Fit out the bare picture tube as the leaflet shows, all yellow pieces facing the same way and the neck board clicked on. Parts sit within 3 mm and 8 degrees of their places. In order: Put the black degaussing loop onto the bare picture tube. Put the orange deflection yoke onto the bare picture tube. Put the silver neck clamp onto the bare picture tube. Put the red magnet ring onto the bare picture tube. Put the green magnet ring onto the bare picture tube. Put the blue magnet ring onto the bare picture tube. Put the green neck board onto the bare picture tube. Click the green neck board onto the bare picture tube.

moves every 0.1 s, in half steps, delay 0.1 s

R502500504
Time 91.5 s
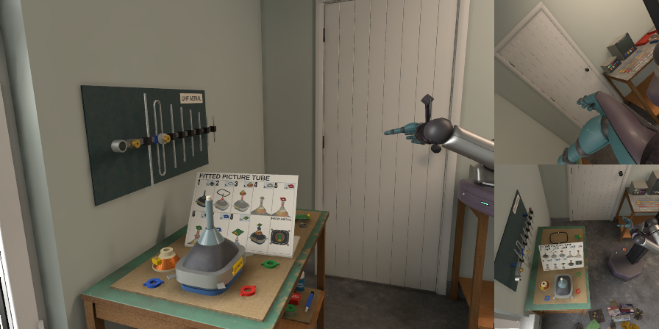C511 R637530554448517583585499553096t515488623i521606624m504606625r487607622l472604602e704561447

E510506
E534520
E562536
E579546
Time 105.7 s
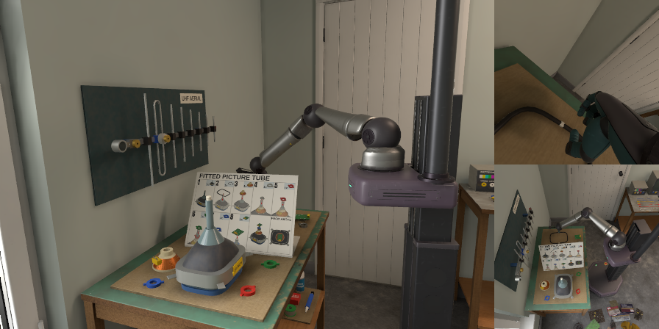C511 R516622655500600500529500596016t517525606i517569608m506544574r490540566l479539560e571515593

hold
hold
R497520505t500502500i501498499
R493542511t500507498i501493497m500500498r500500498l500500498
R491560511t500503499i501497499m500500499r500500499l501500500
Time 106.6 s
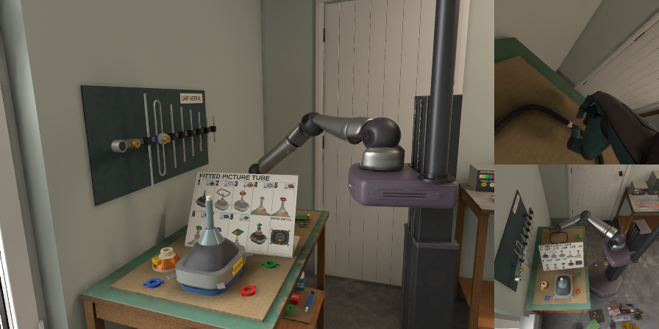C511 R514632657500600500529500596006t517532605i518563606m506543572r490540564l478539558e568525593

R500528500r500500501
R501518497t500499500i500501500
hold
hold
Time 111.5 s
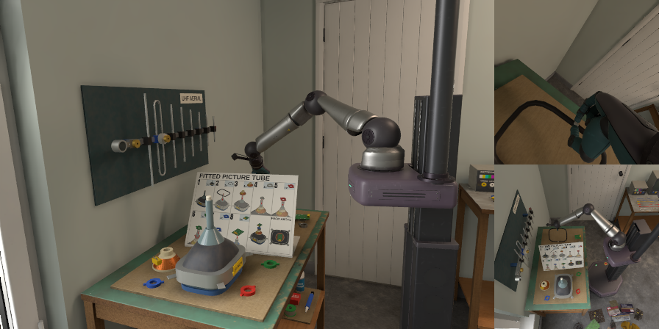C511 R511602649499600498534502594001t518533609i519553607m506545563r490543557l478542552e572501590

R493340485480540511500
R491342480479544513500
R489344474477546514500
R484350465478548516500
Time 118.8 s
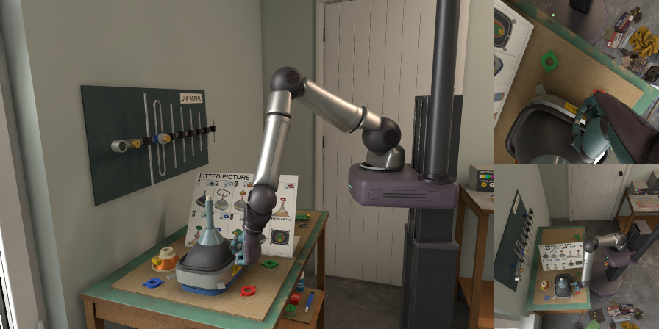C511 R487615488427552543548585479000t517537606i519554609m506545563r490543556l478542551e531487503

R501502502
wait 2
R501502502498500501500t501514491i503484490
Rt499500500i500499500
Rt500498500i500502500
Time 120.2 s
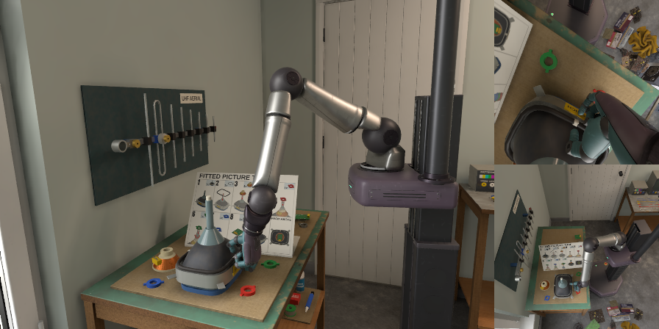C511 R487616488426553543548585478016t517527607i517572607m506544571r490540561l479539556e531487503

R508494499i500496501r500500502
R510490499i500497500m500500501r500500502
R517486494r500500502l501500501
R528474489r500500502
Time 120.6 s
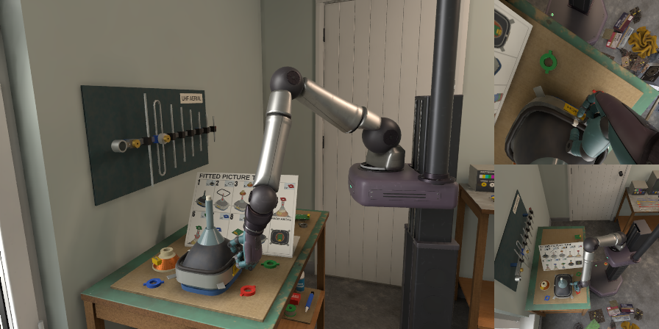C511 R487616487426552543548585478012t517528606i517567608m506544574r490540564l478539559e531487503

R541458482
R554438478
R563418475
R563408475
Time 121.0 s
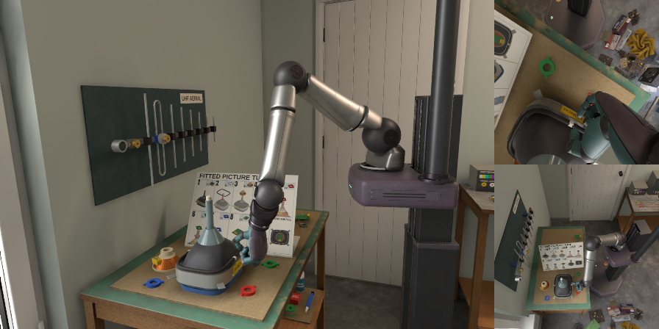C511 R492611485426552543548585478012t517528606i517566608m506544574r490540566l479539560e534482502

R553410481
R528406482498504501500
R496396482494514502500
R465382482488522502500
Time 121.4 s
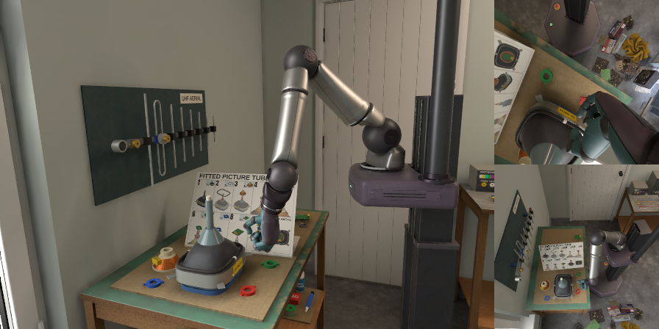C511 R500597481426552543548585478012t517528606i517566608m506544574r490540566l479539560e542471504

R440374478484530503500
R424372479480534504500
R413374478479536507500
R423394483483532506500
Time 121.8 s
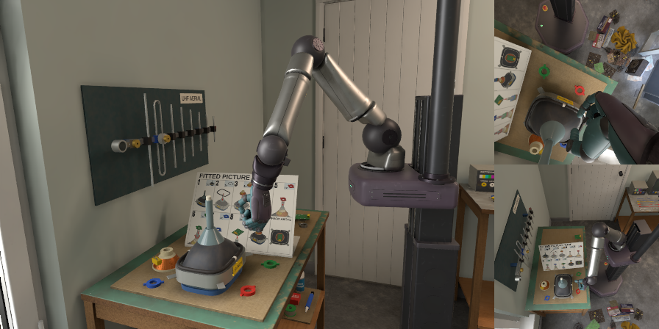C511 R493580478431555548543584466012t517528606i517566608m506544574r490540566l479539560e549464510

R448428490489522504500
R475462495
hold
hold
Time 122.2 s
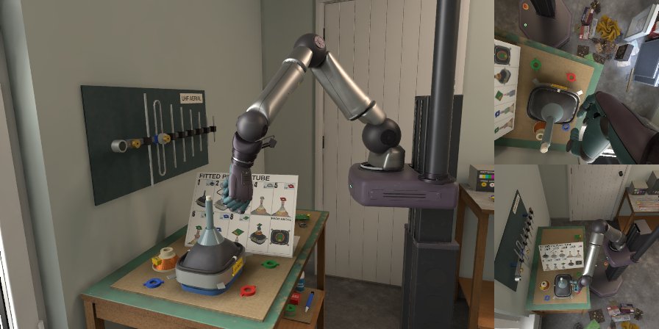C511 R484567476437557553536582455012t517528606i517566608m506544574r490540566l479539560e550463514

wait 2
Rt500499502i500502502
Rt501493509i498509510
Rt501479517i497524517
Rt500468515i498531513
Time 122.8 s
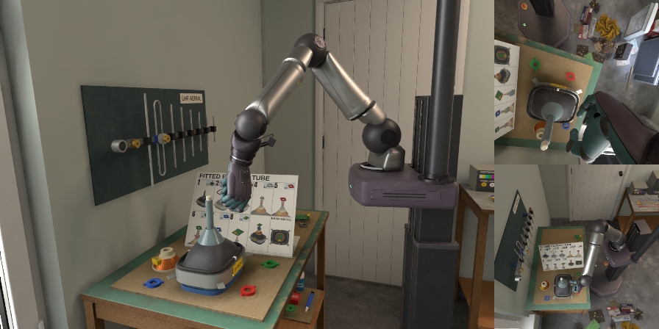C511 R483566476438557553536582454016t517526609i517569612m506544574r490540566l479539560e550463513

Rt498469507i500525505
Rt497481500i501515498
Rt498491498
hold
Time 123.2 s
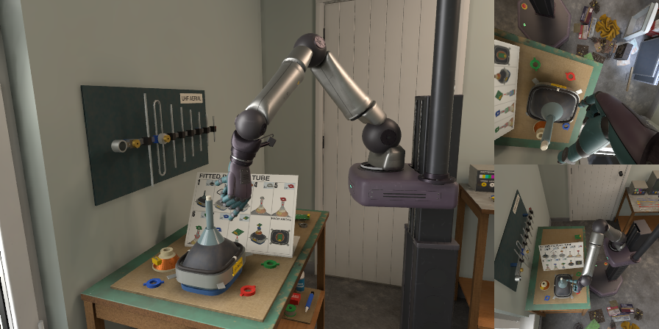C511 R483566476438557553536582454067t516491624i515603625m506544574r490540566l479539560e550463513

hold
hold
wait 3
R485480513496506501500t500501501i500504499
R466460526492514503500
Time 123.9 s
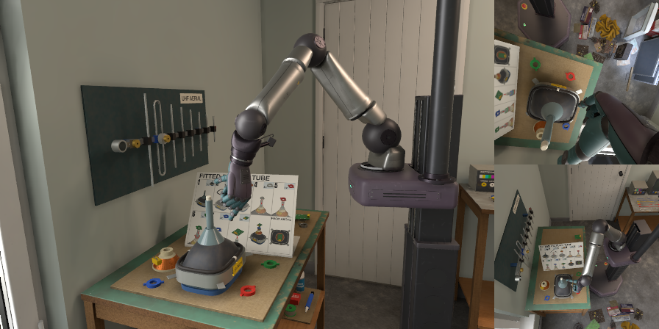C511 R483566476438557553536582454070t515488623i515601625m506544574r490540566l479539560e550463513

R437442544487524504500
R413434560480532504500
R395436572477538506500
R387444579475540506500
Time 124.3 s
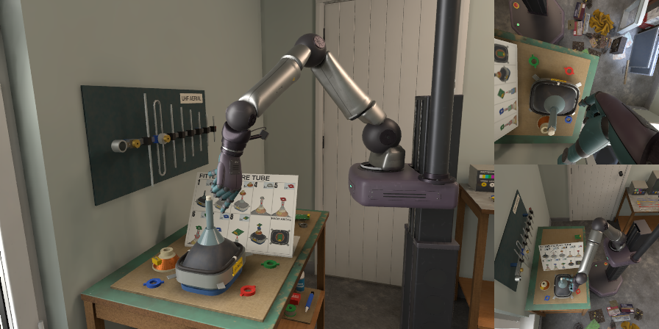C511 R476560481442559556530579447070t515489623i515604624m506544574r490540566l479539560e550462517

R384456582475542508500
R382468583475544508500
R382478583475546508500
R384488582475546508500
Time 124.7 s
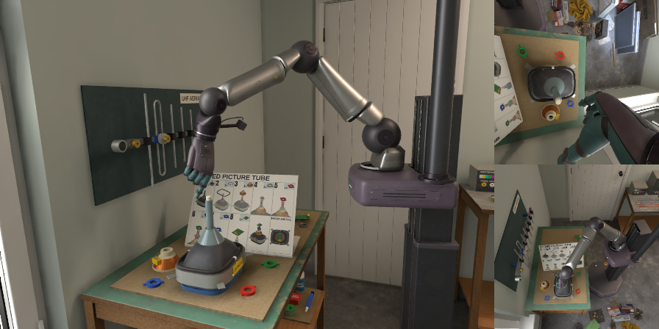C511 R459553493453565559514572432070t515489623i515604624m506544574r490540566l479539560e546467523

R386496582475546508500
R392510580475546508500
R403538570473544509500
R417568561473544509500e444594523
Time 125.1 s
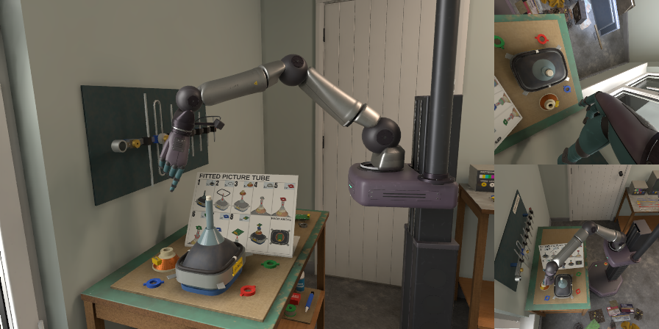C511 R442552504465572560494563422070t515489623i515604624m506544574r490540566l479539560e538477527

R438596548473544509500e452590526
R453614537475546508500
R467626528475546508500
R477634518475546508500
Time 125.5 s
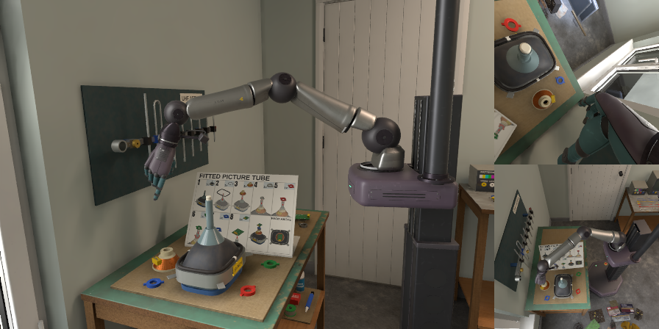C511 R430564512476579557473551418070t515489623i515604624m506544574r490540566l479539560e530490530

R484640516473544509500
R489644512473544509500
R493642511475542508500
R494636508477538506500
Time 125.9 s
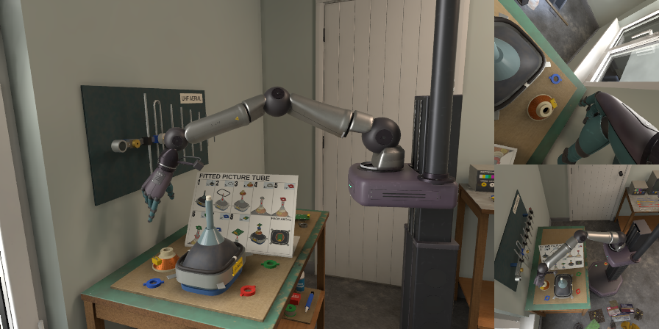C511 R427585515486585551452539421070t515489623i515604624m506544574r490540566l479539560e526501533

R496626506481534506500
R499612504483528506500
R501580504489520504500
hold
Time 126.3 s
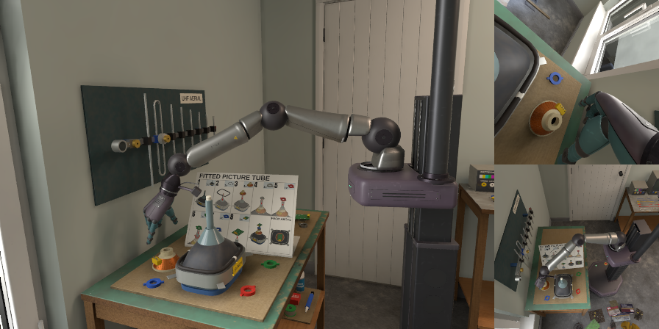C511 R426606515493590543437529428070t515489623i515604624m506544574r490540566l479539560e523512533

hold
hold
hold
hold
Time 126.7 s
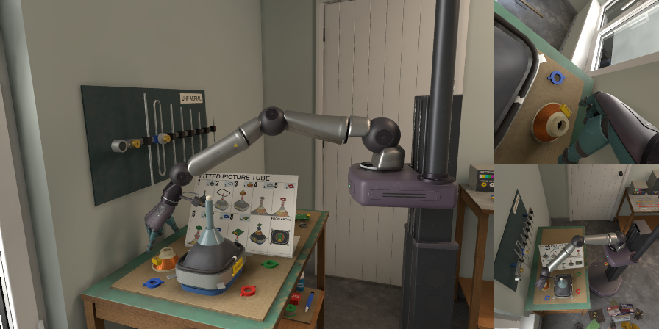C511 R426612515494591541433527431070t515489623i515604624m506544574r490540566l479539560e523516533

R500516500500502500500t500506501i500495501
R499534498
R497550499500504500500t500504501
R498554501t500511502i500493501m500500499r500500499l500501499
R499550503499504503500t500501500i500503499m500499500r500500501l500501500
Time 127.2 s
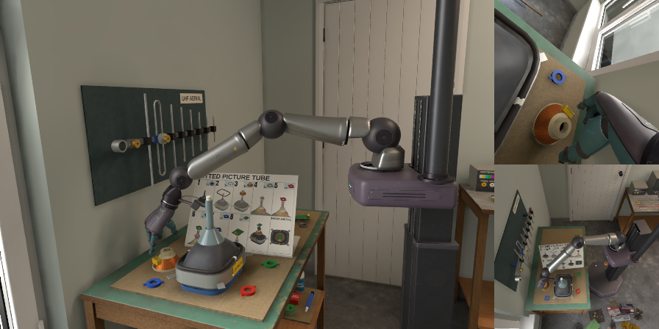C511 R426616515495591541432527431060t515494624i515596627m506544574r490540566l479539560e522519532

R501544502499504503500t500513502i500494501m500500499r500500499l500500499
R503536501t501528500i501479501m500500497r500500497l500500497
R503526501t501541497i502464498m500500497
R505520503t502532497i502472498m500500497r500500497l501501497
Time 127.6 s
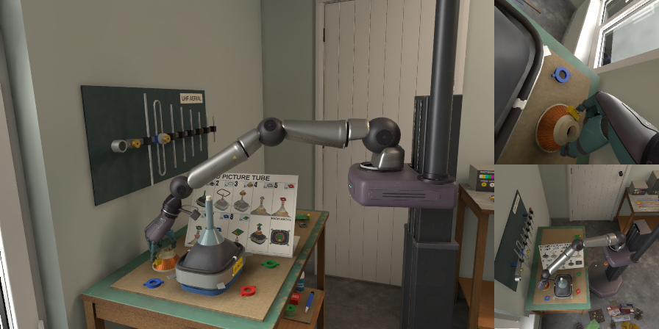C511 R425623515494591541431526433045t515505626i515587628m506544573r490540564l479539558e521525531

R505518503t503534497i502475498m500500497r500500497l501501498
Ri502479499m500500497l501501498
Rm500500497r500500497l500500498
Rt503536498i502481499m500500497l500500498
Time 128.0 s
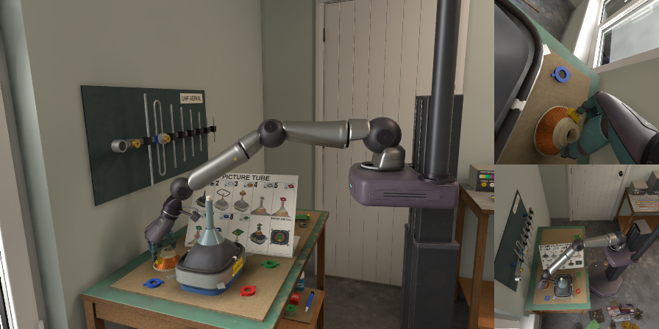C511 R425623515494591541430525433046t514502626i514582629m507544569r490540561l479540555e521526531

Ri502482499m500500497r500501497l500500498
Rt503527500i502486500
R504508501t501509501i501496501m500500501r500500501l500500501
R501500504t500499500i500501500m500500502
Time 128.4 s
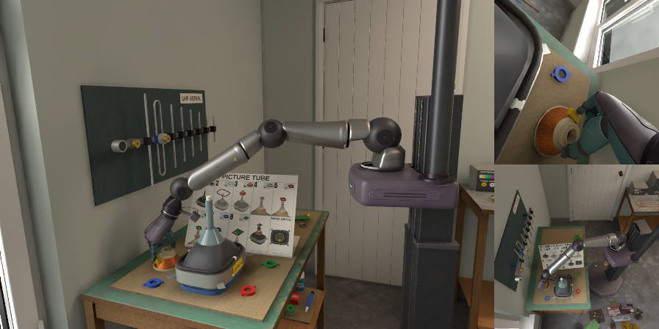C511 R425623515494591541430525433046t514501626i514582629m507544565r491541558l479540553e521526531

Rt501498500i500504500
R504496507499502498500
R509496508t501500501
R513496506t501498500i500504500m500500501r500500501
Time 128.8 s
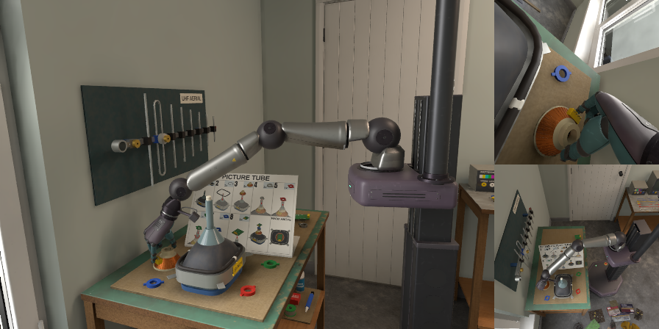C511 R425624516495591541430526433052t514497625i514584628m507544567r491540559l479540554e521527531

R510502505
R508506504i500502500
R505508503t500499500
R503508501
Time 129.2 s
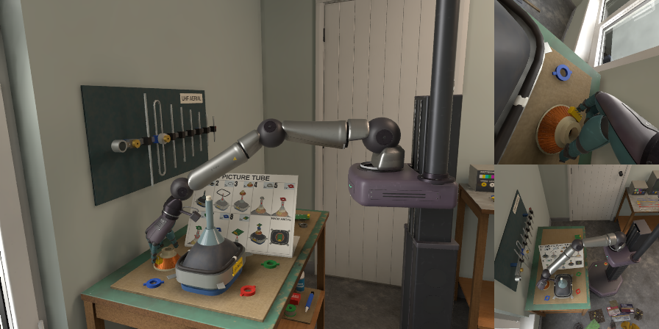C511 R426624516495591541430526434055t515496625i514589628m507544568r491540560l479540554e521526532

R503504501
hold
hold
hold
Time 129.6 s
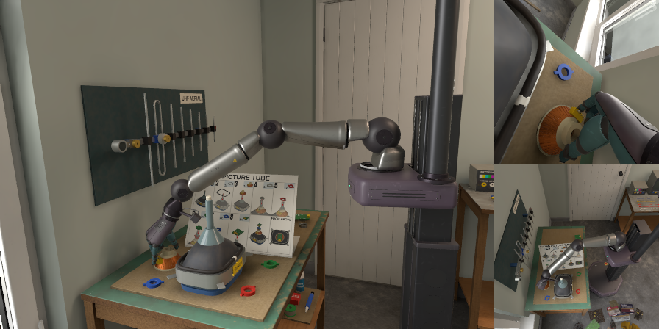C511 R426625517495591541430526434055t515495625i514588628m507544568r491540560l479540554e521527532

hold
Rt501493498i501515497m500500506r499500502l500499502
Ri501518496
hold
Rr500500502l500500502
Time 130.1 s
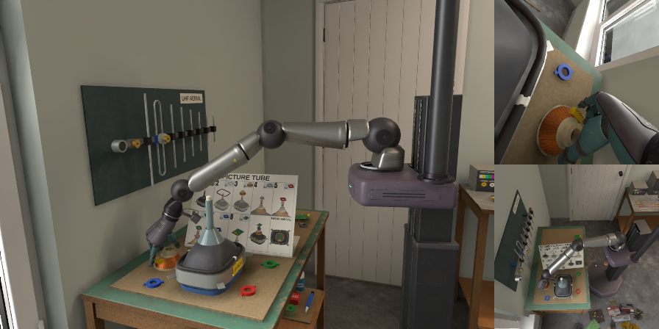C511 R426625517495591541430526434068t515489623i515602625m507544573r490540562l478539556e521527532

Rr500500502
Rr500500502
Rr500500502l501500502
Rr500500502
hold
Rl500500501
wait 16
R507498502500498500500t500514501i500491501
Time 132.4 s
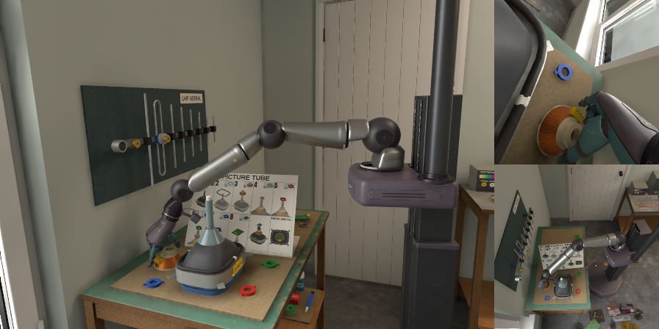C511 R426625517495591541430526434070t516488623i515604624m507544574r490540566l479539560e521527532

R509496503500496500500t500516501i500488501
R510496505t500514500i500489500
Rt500504500
Rt499497500i499497499
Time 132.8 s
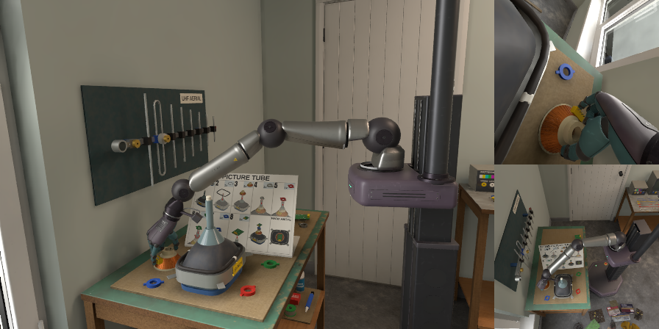C511 R427625517495591541431526433050t516503624i515591626m507544574r490540566l479539560e521526532

R503498501t500518500i500487501m500500499r500500499l500500499
Rt502536496i502471499m500500497r500500497l500500497
Rt504548490i504459494l501500497
Rt503545490i504458493m500500497r500500497
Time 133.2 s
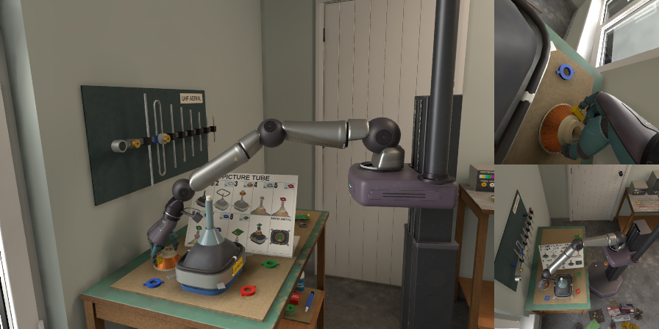C511 R427625517495591541431526432046t515506625i515590626m507544572r490540564l478539558e521526533

Rt503545489i504456491m500500497r500500497l501501498
Rm500500497l501501498
Rm500500497r500500497l500500498
Rm500500497l500500498
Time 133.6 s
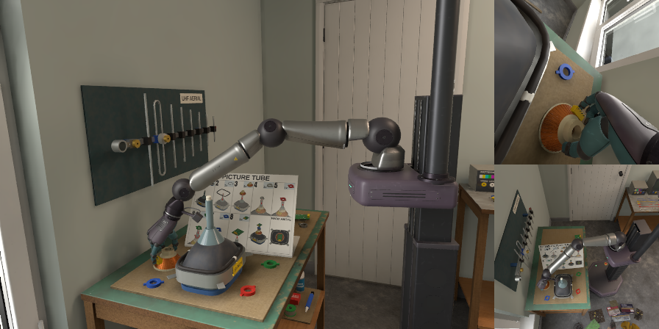C511 R427625517495591540431526432045t516507625i515590626m507544568r490540561l479540555e522526533

Rm500500497r500501497l500500498
hold
Rm500500497r500501498l500501498
hold
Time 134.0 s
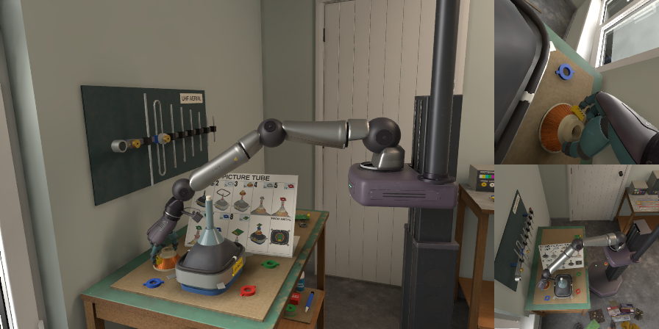C511 R427625517495591540431526432045t516507624i515590626m507544565r490541558l479540553e522526533

R503494501
R503484501t502544489m500501499r500501499l500501499
R504450501502492499500
R504414501500482500500
